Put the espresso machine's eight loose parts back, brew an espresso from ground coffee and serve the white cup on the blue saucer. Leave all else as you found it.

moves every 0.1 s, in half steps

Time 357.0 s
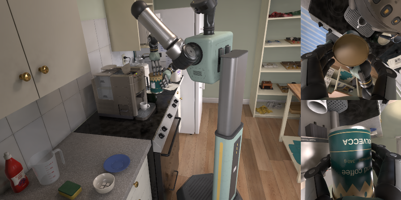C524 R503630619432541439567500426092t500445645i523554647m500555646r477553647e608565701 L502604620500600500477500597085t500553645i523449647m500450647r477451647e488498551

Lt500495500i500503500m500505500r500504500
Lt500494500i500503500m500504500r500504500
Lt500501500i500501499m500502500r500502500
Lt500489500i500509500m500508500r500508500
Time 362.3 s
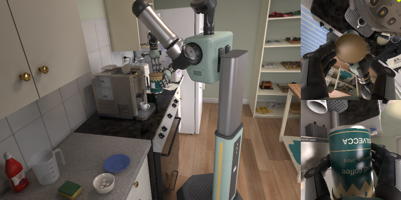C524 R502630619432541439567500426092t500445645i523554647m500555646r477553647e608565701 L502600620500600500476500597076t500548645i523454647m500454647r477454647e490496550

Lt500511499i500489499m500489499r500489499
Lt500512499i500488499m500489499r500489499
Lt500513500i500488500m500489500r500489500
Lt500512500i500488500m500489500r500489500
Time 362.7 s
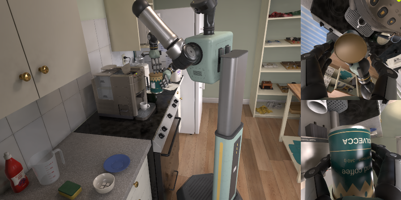C524 R503630619432541439567500426092t500445645i523554647m500555646r477553647e608565701 L502600620500600500476500597107t500563645i523438647m500438647r477438647e490496550

Lt500513500i500489500m500489500r500489500
Li500491500m500491500r500491500
Lt500507500m500494500r500494500
hold
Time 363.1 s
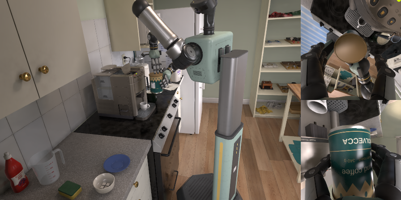C524 R503630619432541439567500426092t500445645i523554647m500555646r477553647e608565701 L502600620500600500476500597126t500574645i523427647m500427647r477427647e490496550

hold
hold
hold
L503512497
L504526496501502501500
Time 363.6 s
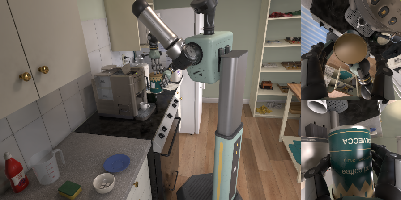C524 R503630619432541439567500426092t500445645i523554647m500555646r477553647e608565701 L502602620500600500476500597126t500575645i523427647m500427647r477427647e489497551

L502530494
L501526496
L501524496
L503522497
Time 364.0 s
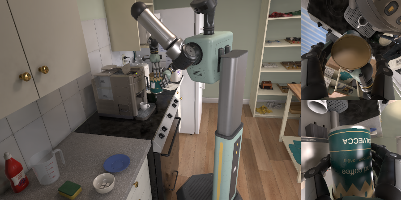C524 R503630619432541439567500426092t500445645i523554647m500555646r477553647e608565701 L502608620500600500477500597126t500575645i523427647m500427647r477427647e487499553

L503512497
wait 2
Lt500499500i500502500m500502500r500502500
Lt500495500i500505500m500505500r500505500
Lt500492500i500508500m500508500r500508500
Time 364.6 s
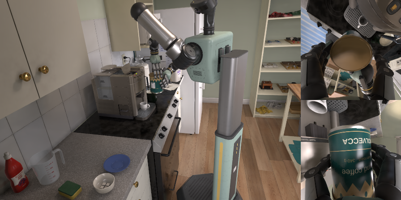C524 R503630619432541439567500426092t500445645i523554647m500555646r477553647e608565701 L502609620500600500477500597123t500572645i523431647m500431647r477431647e487500554

Lt500490500i500510500m500509500r500510500
Lt500490500i500510500m500510500r500510500
Lt500492500i500510500m500510500r500510500
Lt500493500i500510500m500511500r500510500
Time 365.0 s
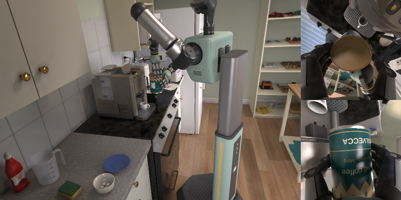C524 R503630619432541439567500426092t500445645i523554647m500555646r477553647e608565701 L502609620500600500477500597104t500562645i523443647m500441647r477443647e487500554

Lt500498501i500501500m500502500r500501500
Lt500485503i500505501m500508501r500505501
Lt500470502i500512501m500515502r500511501
Lt500466501i500515501m500518502r500515501
